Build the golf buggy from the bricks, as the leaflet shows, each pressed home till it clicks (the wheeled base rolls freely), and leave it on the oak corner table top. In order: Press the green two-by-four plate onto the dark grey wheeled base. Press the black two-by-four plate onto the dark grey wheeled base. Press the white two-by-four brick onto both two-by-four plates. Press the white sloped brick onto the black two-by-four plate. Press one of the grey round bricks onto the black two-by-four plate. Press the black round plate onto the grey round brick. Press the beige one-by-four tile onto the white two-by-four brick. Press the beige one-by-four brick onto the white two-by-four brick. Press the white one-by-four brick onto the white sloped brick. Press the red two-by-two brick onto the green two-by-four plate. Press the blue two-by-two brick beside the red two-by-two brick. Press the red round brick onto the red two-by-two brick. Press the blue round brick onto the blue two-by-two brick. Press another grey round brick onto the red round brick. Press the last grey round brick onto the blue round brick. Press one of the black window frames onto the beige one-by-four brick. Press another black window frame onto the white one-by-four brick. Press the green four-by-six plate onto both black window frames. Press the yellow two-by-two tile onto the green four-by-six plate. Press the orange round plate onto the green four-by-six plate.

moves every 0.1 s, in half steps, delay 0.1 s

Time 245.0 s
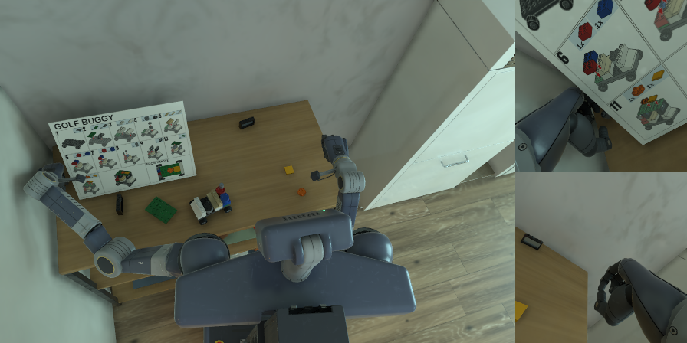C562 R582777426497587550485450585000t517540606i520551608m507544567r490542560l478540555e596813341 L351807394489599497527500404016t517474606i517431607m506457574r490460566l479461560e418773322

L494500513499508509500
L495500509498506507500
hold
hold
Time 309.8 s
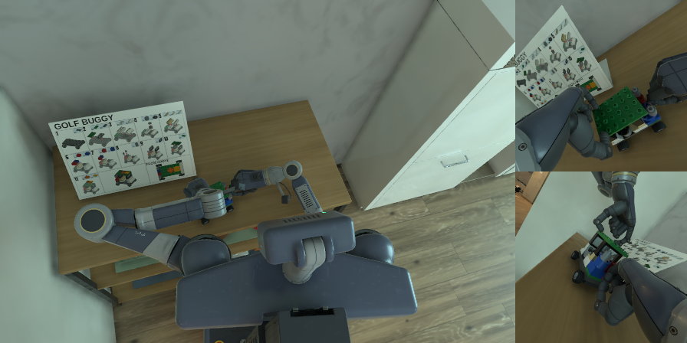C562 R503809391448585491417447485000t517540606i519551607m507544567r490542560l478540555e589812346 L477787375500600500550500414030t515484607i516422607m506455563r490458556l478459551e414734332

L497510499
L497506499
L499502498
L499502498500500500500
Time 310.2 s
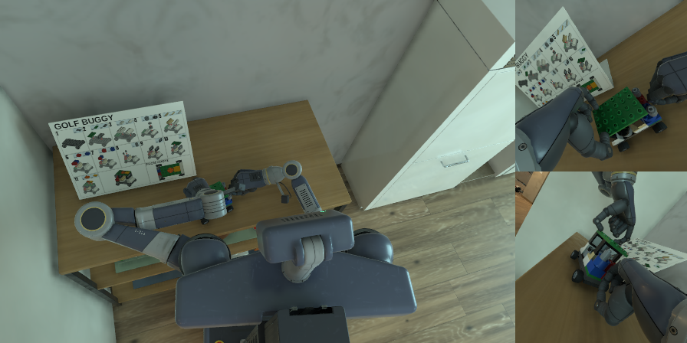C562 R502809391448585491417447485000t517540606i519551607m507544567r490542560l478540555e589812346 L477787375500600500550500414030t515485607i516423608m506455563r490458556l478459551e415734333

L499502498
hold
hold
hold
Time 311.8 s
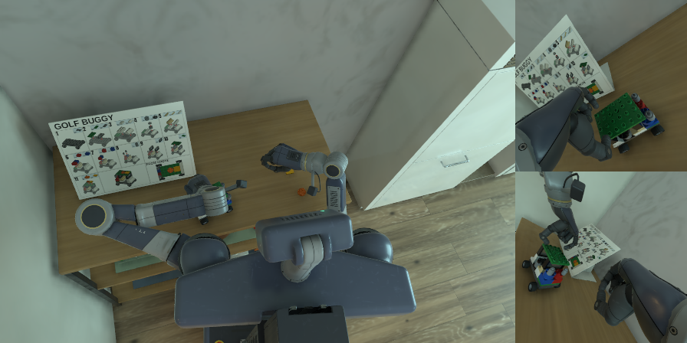C562 R534768402453585522421448533000t517540606i519551607m507544567r490542560l478540555e596807355 L480781378499600500549500413036t514488613i515418612m506456565r490459558l478459552e417731339

R604462534499550498500 L588488549500510500500t501499498m500501507l501502505
R605466536499550498500 L599494555500510500500i500501500m500500506r500500503l501501504e586472608
R606470535501552497500 L604500558500510500500r500500502l501501504e594454590
R608474533501552497500 L607504559502510499500r500500502l500500502e597460576
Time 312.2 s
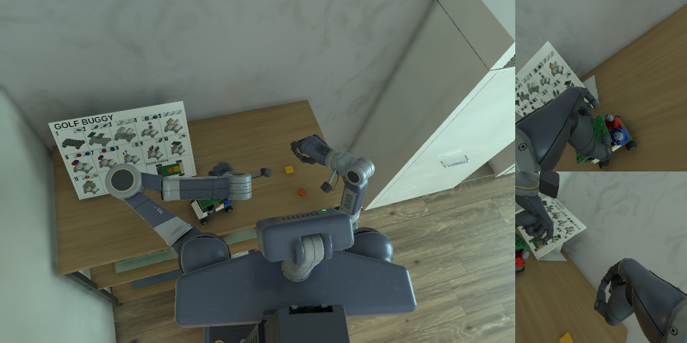C562 R558760411465586538440449561000t517540606i519551607m507544567r490542560l478540555e602803359 L502780390499600499542500409034t515487611i515419612m506457573r490459563l479461558e436724362

R606478534501554497500 L607510559502510499500m500500501r500500502l500500502e594486568
R605480536500554496500 L604516558502510499500r500500502e591508561
R605484538499554496500 L603522558502510499500r500500502e594520553
R605488538499556498500 L600530557499510498500e590526544
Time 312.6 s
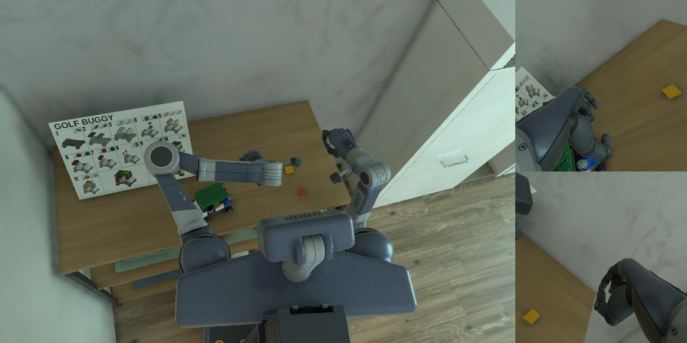C562 R583756420485586548469449581000t517540606i519551607m507544567r490542560l478540555e608800362 L525784404499600500535500406034t515487611i515419612m506457574r490460565l479461560e458723376

R600492536499556498500 L599538555499510498500e589530536
R585494531499550496500 L595548555502510499500e583544530
R565496524499540496500 L587558552502510499500e578556523
R533498513501522497500 L571572543502510499500e566558515
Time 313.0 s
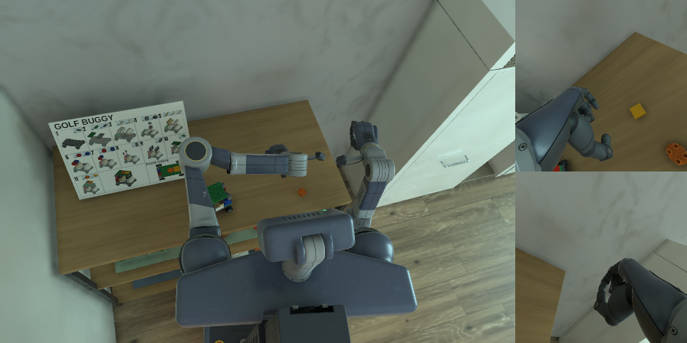C562 R604755427505587549501451587000t517540606i519551607m507544567r490542560l478540555e611797363 L547794416499600499528499404034t515487611i515419612m506457574r490459566l479461560e477732383

L553582531502508499500e550552508
R497498499 L530572516
L511554506
L501532502
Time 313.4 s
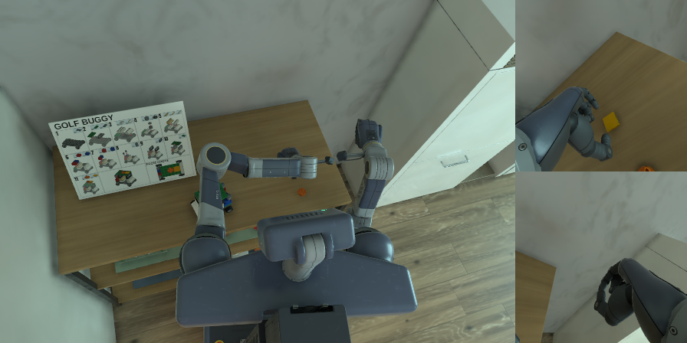C562 R605755428506587550503450587000t517540606i519551607m507544567r490542560l478540555e611797363 L555809421499600500525500403034t515487611i515419612m506457574r490459566l479461560e486742384

L497510499501500497500
hold
hold
hold
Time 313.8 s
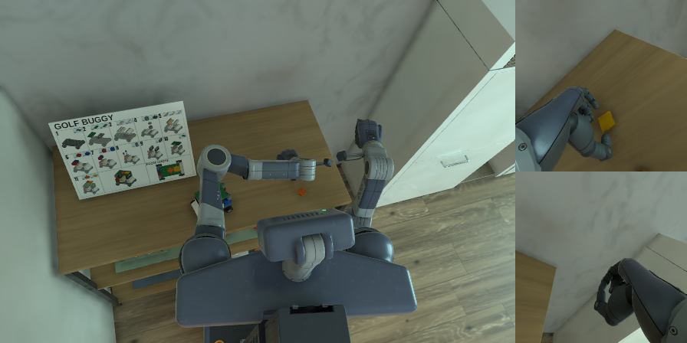C562 R605755428506587550503450587000t517540606i519551607m507544567r490542560l478540555e611797363 L555811421500600500525500403034t515487611i515419612m506457574r490459566l479461560e486743384

hold
R497498497 L497500499
L496500500
R495496498
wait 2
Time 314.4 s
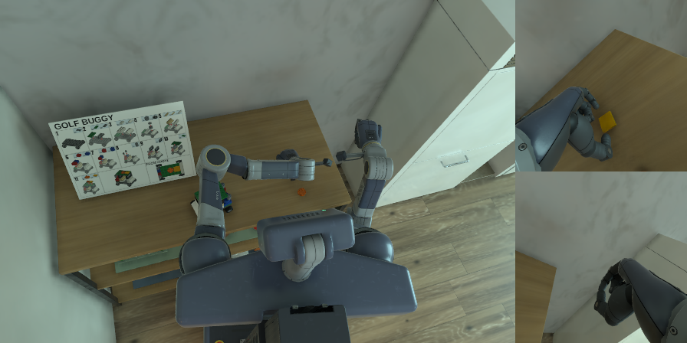C562 R604755428506587550503450587000t517540606i519551607m507544567r490542560l478540555e611797363 L555811421500600500525500403034t515487611i515419612m506457574r490459566l479461560e485743384

hold
L499510498t501496496i501504496
L499520498500498500500
L499522498i501504496
L497518499t501496499i501503499
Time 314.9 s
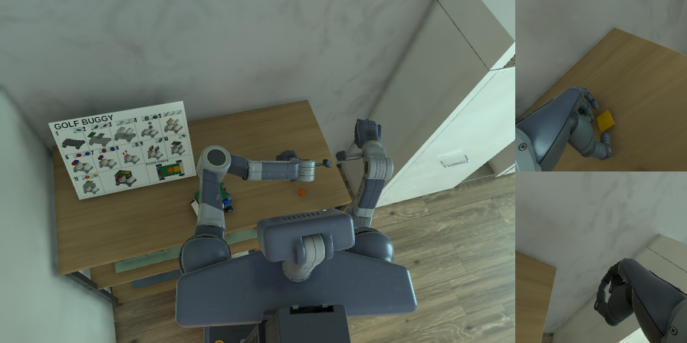C562 R604755428506587550503450587000t517540606i519551607m507544567r490542560l478540555e611797363 L555814421500600500526500403029t516483607i516423608m506457574r490459566l479461560e486745384

Lt501495499i501505499
Li501505500
L499498498t500497500i500505500
Lt500498500i500505500
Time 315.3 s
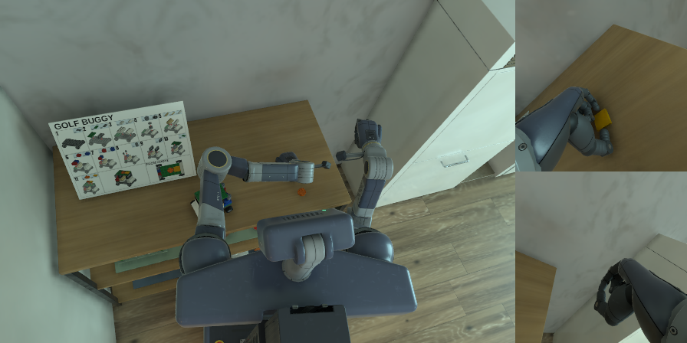C562 R604755428506587550503450587000t517540606i519551607m507544567r490542560l478540555e611797363 L555816421500600500526500403021t517479606i517428607m506457574r490459566l479461560e486746384

Li500505500
Lt501498500i501505500
Lt501497500i501505500
Lt500503500i499492500
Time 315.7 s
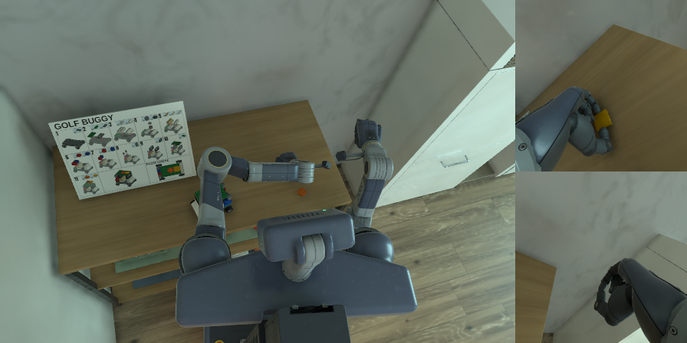C562 R604755428506587550503450587000t517540606i519551607m507544567r490542560l478540555e611797363 L555816421500600500526500403017t517477606i517433608m506457574r490459566l479461560e486746384

Lt498507501i498488500
Lt498508501i498487499
Lt499503500i499496500
Li500501500
